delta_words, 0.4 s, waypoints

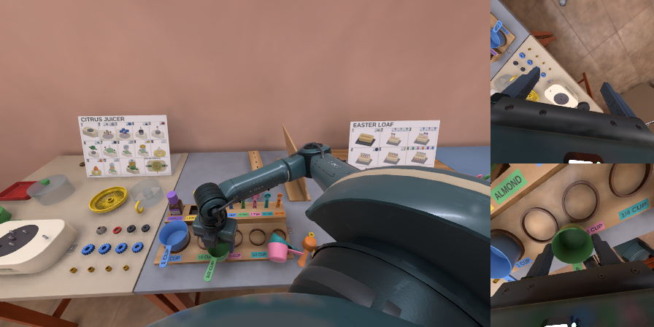R -80 501 240, 0 100 -1, 98 -1 -22, 68. L -505 167 3, 1 100 -1, -77 0 -64, 110. Base. Head -40 38. Camera 568, 0 61 79, 100 0 0

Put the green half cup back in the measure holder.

R left 37 up 23 away 34 tipaway 0 close 10 L right 0 B500500500 E500500
